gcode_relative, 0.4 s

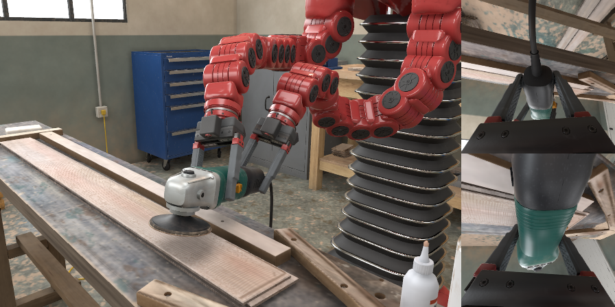R 810 111 87, 48 37 -80, -35 91 21, 66. L 668 61 63, 66 5 -75, -27 95 -18, 56. Camera 1233 645 355, -63 -72 -27, -75 66 0

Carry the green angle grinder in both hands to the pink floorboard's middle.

T1 G91 G1 X12.2 Y-82.3 Z0.6 A0.2 B0.3 C-11.8 S55.8
T2 G91 G1 X6.6 Y-51.2 Z2.0 A0.3 B0.5 C-11.5 S46.0
